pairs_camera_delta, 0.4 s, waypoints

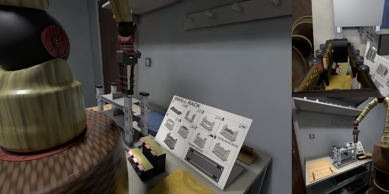R -88 -41 726, -1 96 29, 74 -18 65, 28. Base. Camera 514, 1 -96 -29

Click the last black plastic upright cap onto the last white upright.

position x=-4 y=+21 z=+4 rotation rx=-0.1 ry=+0.9 rz=+0.2 grip=-28 | base forward=+0 left=+0 turn_left=+0.0
